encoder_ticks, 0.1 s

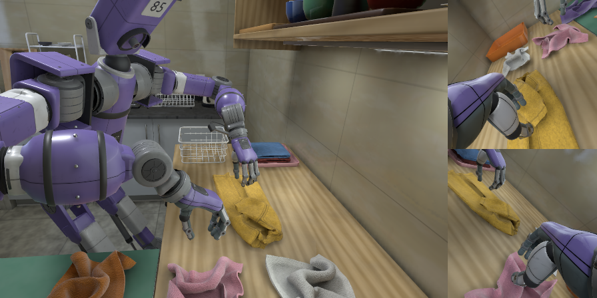R joints 101 78 -86 122 80 -46 3, 446 -228 132, 0 0 -100, 74 68 0, 34, tips 15 22 125, 21 71 126, 4 72 125, -13 72 122. L joints 101 55 -91 122 58 -50 29, 458 92 101, 0 0 -100, -70 71 0, 37, tips 15 -21 124, 21 -73 126, 4 -73 126, -12 -74 122. Torso joints 427. Base. Camera 621 -664 528, -27 88 -38, 95 30 4
3199,2933,1073,3441,2954,1525,2088,34,15,22,125,21,71,126,4,72,125,-13,72,122,3197,2671,1018,3433,2711,1477,2383,37,15,-21,124,21,-73,126,4,-73,126,-12,-74,122,427,0,0,2048

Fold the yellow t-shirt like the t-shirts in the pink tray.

3242,2890,1022,3487,2830,1507,2280,34,15,22,125,22,71,125,4,72,125,-13,72,122,3145,2612,1019,3422,2577,1433,2539,38,15,-21,125,21,-73,126,4,-74,126,-12,-74,122,427,0,0,2048
